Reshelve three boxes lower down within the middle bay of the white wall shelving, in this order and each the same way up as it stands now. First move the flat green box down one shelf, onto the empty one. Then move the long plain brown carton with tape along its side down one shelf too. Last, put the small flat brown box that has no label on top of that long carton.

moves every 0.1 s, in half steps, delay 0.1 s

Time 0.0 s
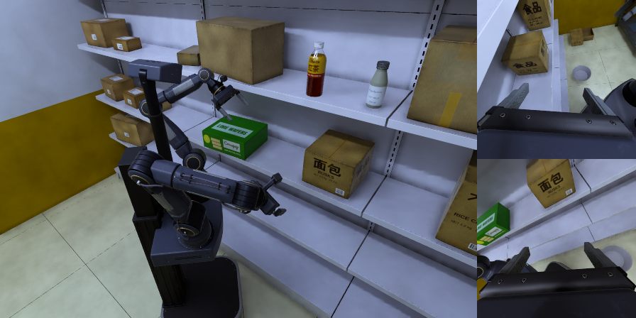C534 R526667439538566565561534429110e430619425 L500638557564566462432526431110e391631572

hold
R502506515 L496506509500496500500
R507518537501498498500 L489514520500490500500
R512532563501498496500 L479522534498484499500
R518542583502498494500 L472530544498478499500
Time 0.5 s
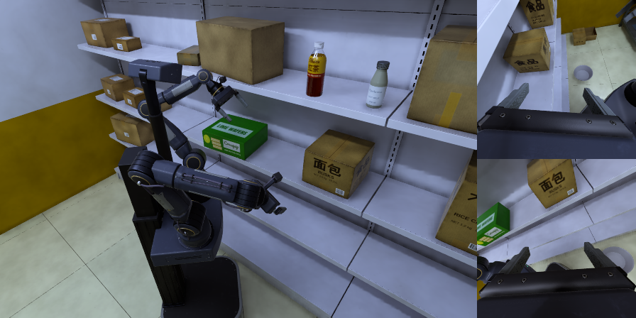C534 R527670444538565565562534429110e430619425 L498640559566566465436526428110e390632571

R519546594502498494500 L468536550500474500500
R520548598502496494500 L468536552500474500500
R520548596502496494500 L468536552500474500500
R522550599502498494500 L467536554498472499500
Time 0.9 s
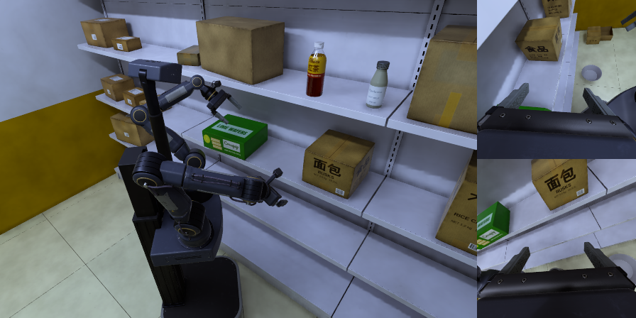C534 R531680464539563567565532431110e433619423 L492647570572566477450525417110e381638564

R521548601502498494500 L465538555498472499500e470526463
R519546600502498494500 L467538555500472500500e474524466
R517546602502498492500 L468538560500472500500
R516546603500498492500 L469540564498470499500
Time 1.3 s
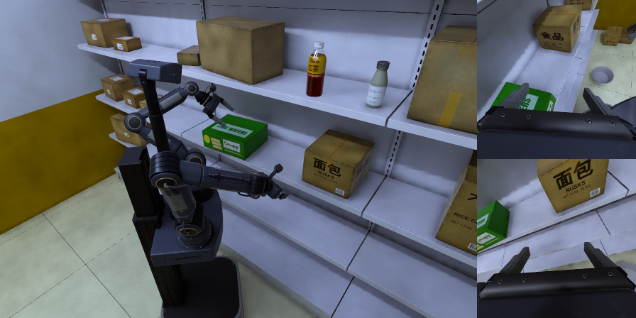C534 R536690485541561568567530433110e445618420 L485656582576565491468525409110e374643556

R514542605501498490500 L469540571498468499500
R510536606501498488500 L470542577498468499500
R504530596499500487500 L473538573496470499500e502500476
R498520580497500489500 L480532567496472499500e505494487
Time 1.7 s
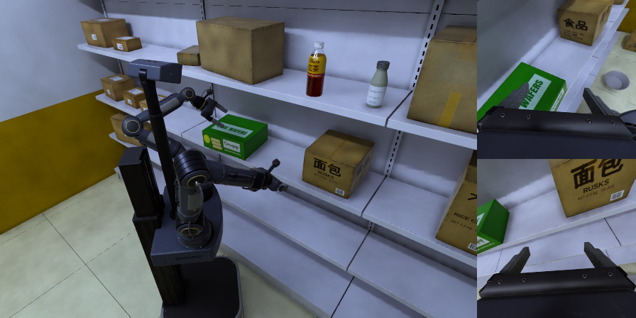C534 R538699507544558569570525434110e464619422 L478664597576564507489523403110e372645548

R494514564497500489500 L484528562498476499500
R491506566497500489500 L485530566498474499500
R492498579497502487500 L479534581497468497500
R488496594495500486500 L469538593495464497500e518480501
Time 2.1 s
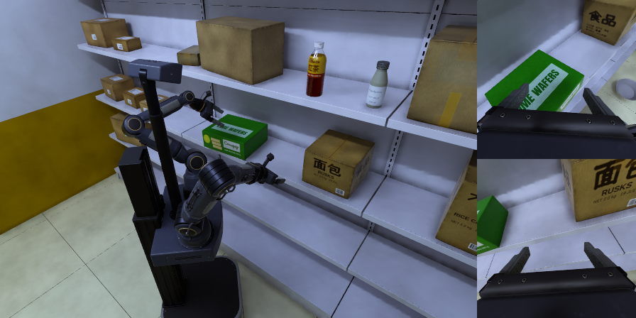C534 R537702522549556567572518433110e482626420 L475671611574564520509521403110e374643546

R490496603493498488500 L456540598493462496500
R497496600492496492500 L447538594493462494500
R500494603491494494500 L436538589495462495500
R504496604491494496500 L430540585495462495500
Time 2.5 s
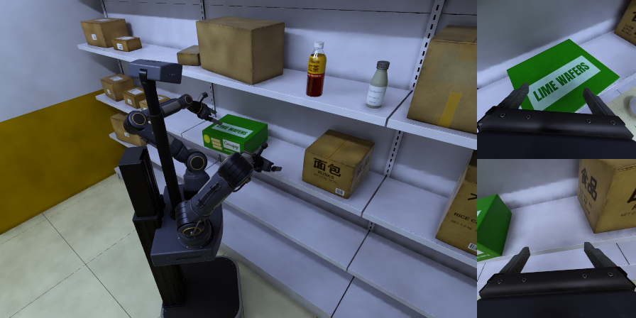C534 R535701543552556565574509433110e496631434 L465680632569562536535514408110e378639547

R506494603492494500500 L425538582496462493500e505494512
R508494603492492500500 L421538581494462492500e502496517
R508492603492490500500 L418536576494462492500e505496520
R511494600491490502500 L419534574493464494500e508494523
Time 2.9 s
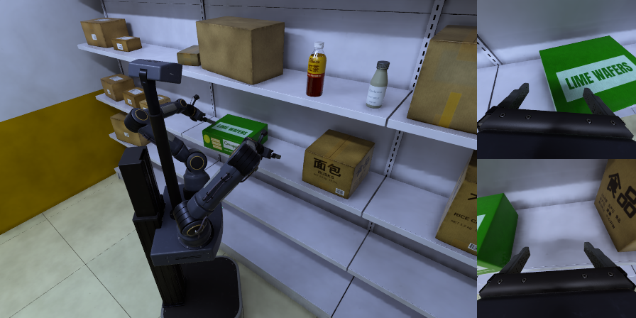C534 R537700566549560563578503437110e503635454 L449688649561561551559508420110e379638549

R513492602491492502500 L417536573495464495500e506494531
R510492596493492502500 L422534569495466495500e506496533
R508492581494492500500 L433528557495470495500
R506494555 L452518541497478495500
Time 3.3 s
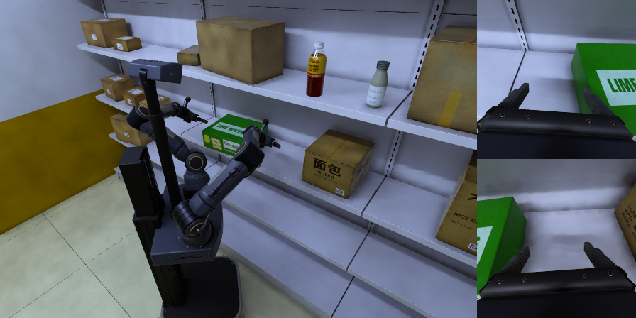C534 R539699587544565562581501442110e508643472 L432696664549561562578501437110e380637556

R502494525500498500500 L477506519
L493500502500496500500
R501498496
hold
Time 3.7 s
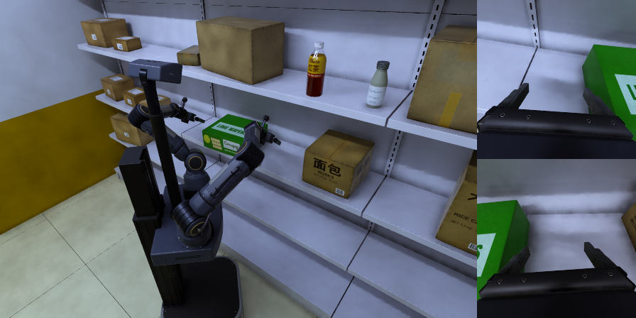C534 R540699593543566562582500443110e508648479 L428698668545561565582500443110e381637559

hold
hold
R499496498 L499496496
hold
R499496498
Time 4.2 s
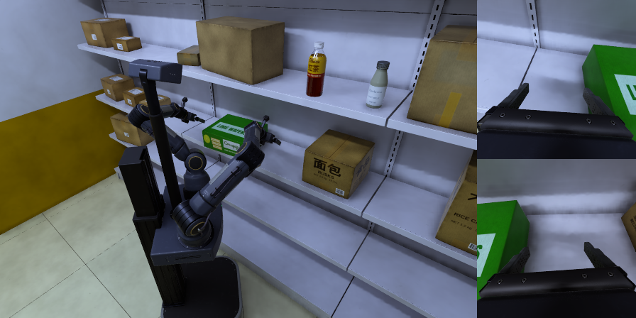C534 R540699593543566562582500443110e508648479 L428698668545561565582500443110e381637558

hold
hold
R505516514 L510518509
R513536530 L524538521
R520558549 L538556535
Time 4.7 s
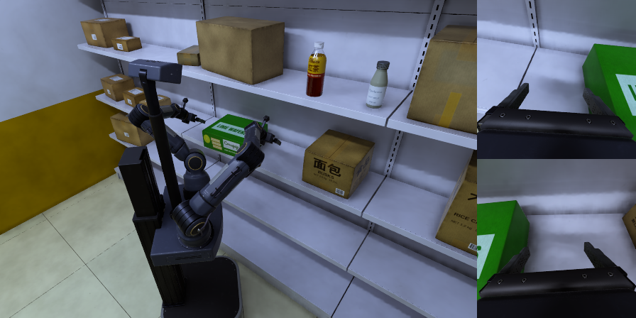C534 R540701595543566562582500443110e508649480 L429700670545561565582500443110e381637560

R525564554500500500500 L544562538
R523564556 L546562537
R515554552500500500500 L544552530
R503542550 L545540518
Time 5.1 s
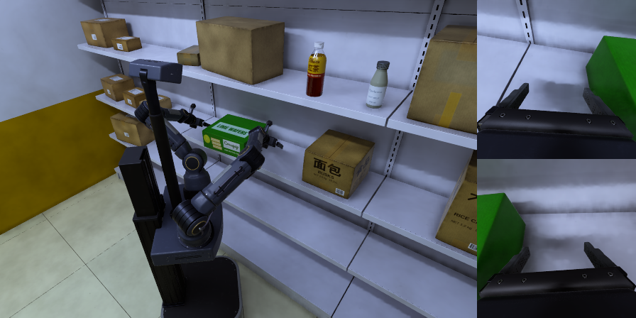C534 R545714607543566562582500443110e509660492 L438714678545561565582500443110e383640575

R494528546 L543528509
R486516540 L541518500
R481510532 L537510493
R477504523 L530504487
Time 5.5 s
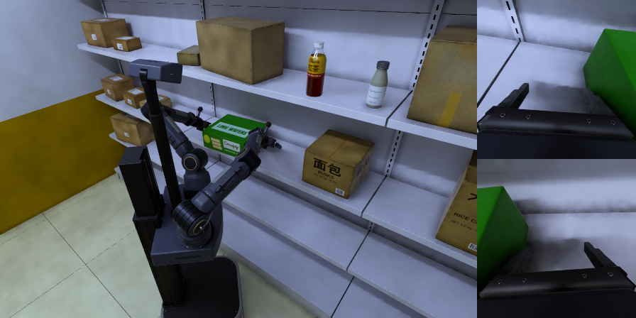C534 R544720616542566562582500443110e506669502 L448720680545561565582500443110e388640585

R478496515 L522496485
R476484512 L521484485
R477470510500498500500 L518472486
R477460508 L516462488
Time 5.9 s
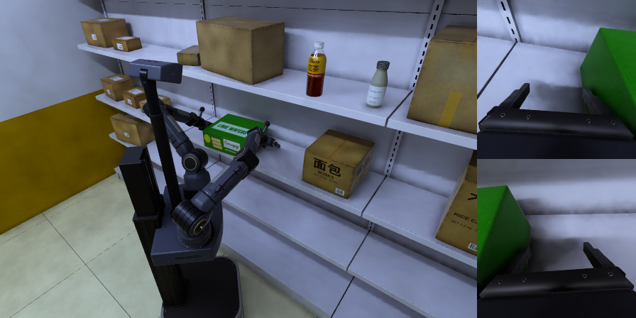C534 R543720618543566562582500443107e504671505 L450718679545561565582500443107e390638585

R478460507 L514464487
R475474508 L513476489
hold
R477494508
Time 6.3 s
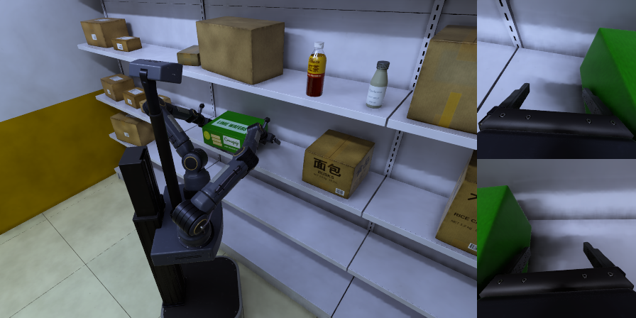C534 R543714618542566562582500443107e504669505 L450713679545561565582500443107e392635582

hold
R478492505 L514496487
R481492487500504500500 L523494477500502500500
R485492461500508500500 L536494464500506500500
R493490432500512500500 L553494448498512499500
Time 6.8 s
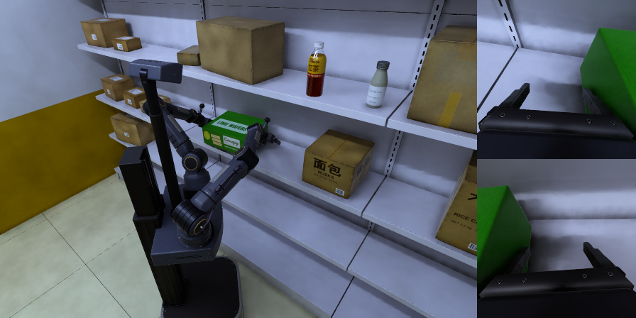C534 R543714617543566561582500443107e504668503 L451713678545561565582501442107e392635582

R496490412500516500500 L564494436498514499500
R497490400499518502500 L573494428498516499500
R498492398499518502500 L573494426500518500500
R498490396499518502500 L576494423500518500500
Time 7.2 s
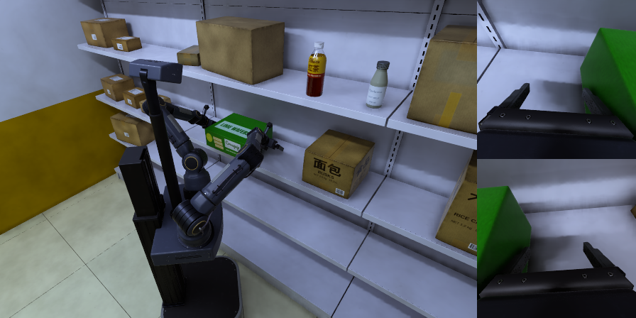C534 R547714598549566557576500435107e508656489 L461713669551561560576500435107e393634580

R496490396500518500500 L576494421498518499500
R496490396500520500500 L577494419498518499500
R496490396499520502500 L577494417498520499500
R496490396499520502500 L579494413498520499500
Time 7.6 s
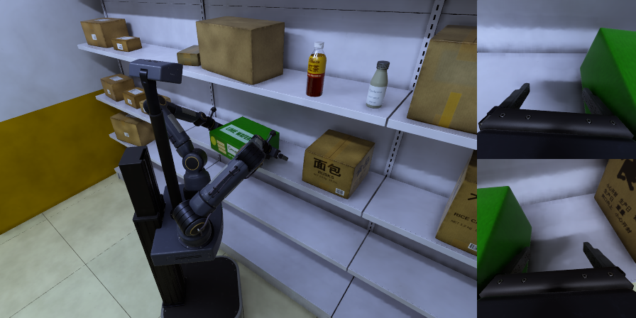C534 R550713575556566550567500426107e508644473 L475712656559561553567501426107e395631578

R496490396498518501500 L577494411500518500500
R495490400498518499500 L573496410500516500500
R496492398500518500500 L574496406498518499500
R495492401499518502500 L572496405498518499500
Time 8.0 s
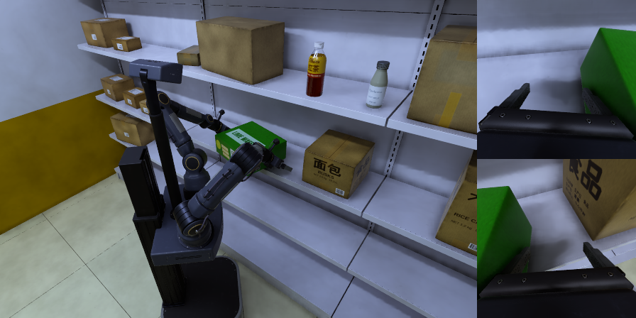C534 R553713550562566542556500417106e504636458 L489711640565561545556501417106e400628578

R497490400499518502500 L571496403500516500500
R497492400500516500500 L570498398500516500500e559470488
R497494400498516499500 L568498396500516500500e562470485
R499494402498516499500 L567498395500514500500
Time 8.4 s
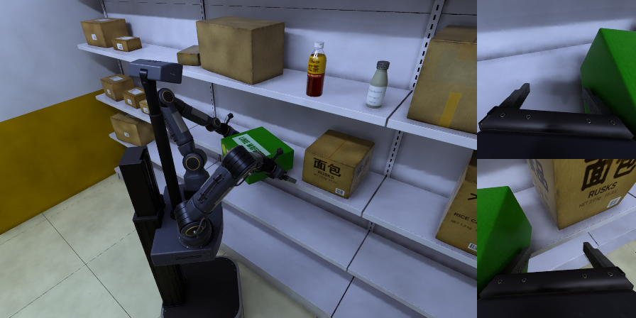C534 R556712526566566535546501411106e497630443 L503711624570561537546501411106e408624577

R499492401499514502500 L565500393500514500500
R501492401499514502500 L562500388500514500500
R503494402500514500500 L560500388500512500500
R502496403500512500500 L558502387500512500500
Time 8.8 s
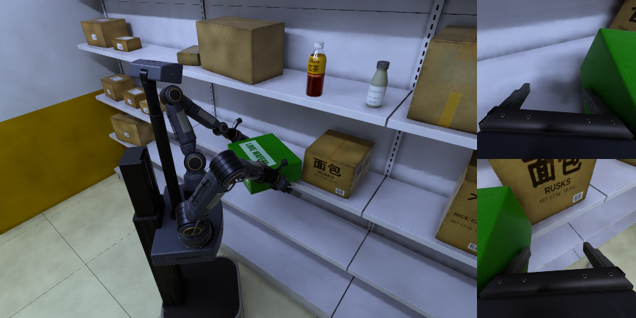C534 R559712503569566528537500407106e488626431 L516710605574561529537500407106e419619575

R504496404498512499500 L555504384499512502500
R504496406498510499500 L551502385499510502500
R506496406500510500500 L549502383498510501500
R506498405500510500500 L546502380498510499500
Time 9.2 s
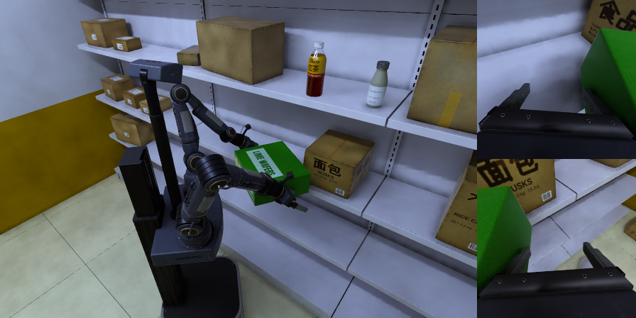C534 R562712479571566522530500405106e477624423 L528711584576561524530501405106e430618576

R507498409498508499500 L543502381500508500500
R509502409498506499500 L538504380500506500500
R509504409 L532504378
R510508414 L522508377
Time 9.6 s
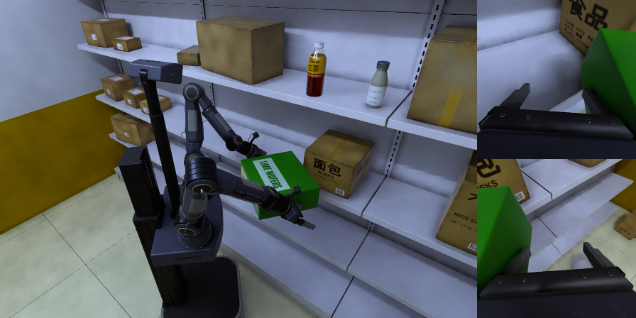C534 R566713456572567518525500403106e470623418 L537712562577561520525500403106e447619580

R511512420500498500500 L508512380499498502500
R507516440500494500500 L494514397499494502500
R505514466501492498500 L481514421498492499500
R500504494501494498500 L484506450498494499500
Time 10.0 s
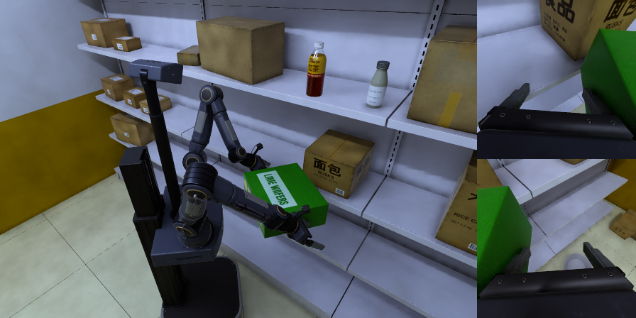C534 R569717435572567520526500404106e470625414 L539716541576561521526501403107e467622575

hold
hold
hold
R494494521
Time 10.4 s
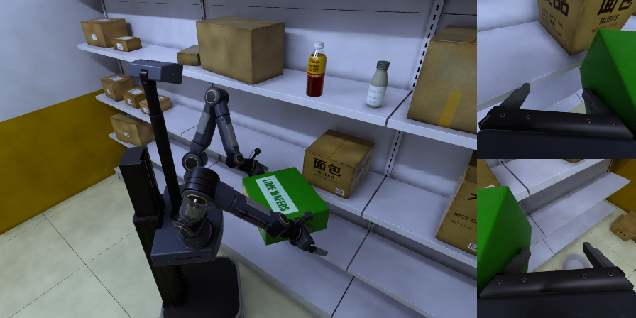C534 R570718432571567521529500404107e471626411 L536718537576561523528501404107e472623571

R494496521 L502496484
R494500521e496510493 L502500484e511510497
R493506521e495516495 L504508485e509518496
R493514521e496522499 L504514486e507526496
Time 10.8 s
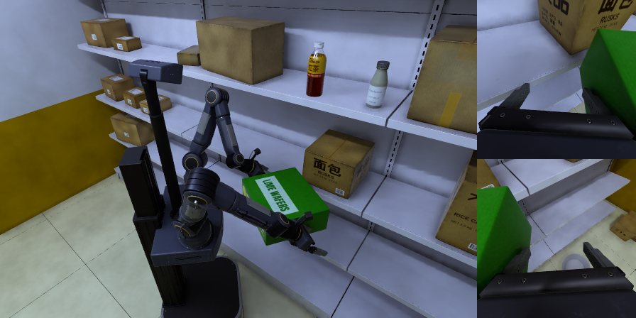C534 R570719432571567521529500404106e471627410 L536718537576561523528501404106e473624571

R493522521e498528501 L504520486e505530495
R493530521e498536501 L504528486e506538493
R493538521e499544498 L504536486e508544492
R494542521e501548490 L504542486e515546491
